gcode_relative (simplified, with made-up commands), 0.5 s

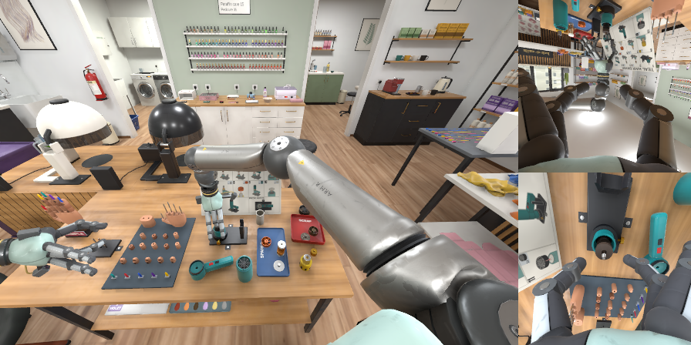R 642 -59 139, -1 -1 -100, -98 20 1, 54, tips 0 -37 145, 23 102 129, 0 35 147, -23 101 131. L 584 267 293, 17 -93 -34, 98 17 0, 44, tips 0 31 145, 23 -101 131, 0 -30 147, -23 -101 131. Base. Head -24 36. Camera 136 -31 728, 74 -32 -59, -40 -92 0

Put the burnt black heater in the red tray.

T1 G91 G1 X-0.1 Y0.6 Z-33.3 A0.2 B0.0 C-0.1 S53.9
T2 G91 G1 X0.2 Y-0.5 Z0.0 A0.0 B0.0 C0.0 S44.2
